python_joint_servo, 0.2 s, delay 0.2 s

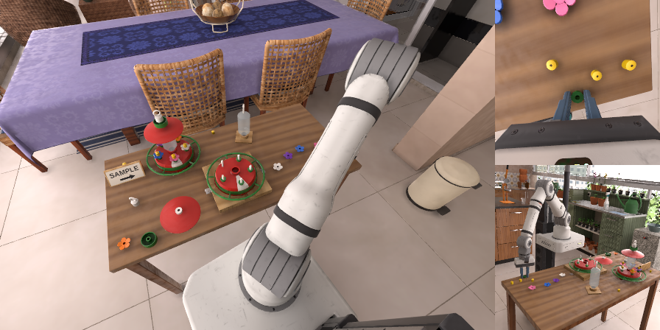R joints 67 46 104 0 30 -48, 270 -490 14, 0 0 -100, -33 -94 0, 23. Torso joints 476. Base. Head -31 52. Camera -12 111 740, 53 -32 -79, -51 -86 0
arm.servo_j([1.166, 0.799, 1.814, 0.003, 0.525, -0.834])
arm.gripper.move(0.023)
torso.move(0.476)
base.move(0.000, 0.000, 0.000)
head.move(-0.540, 0.906)

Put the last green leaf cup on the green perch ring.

arm.servo_j([1.161, 0.784, 1.823, 0.003, 0.531, -0.830])
arm.gripper.move(0.000)
head.move(-0.538, 0.907)
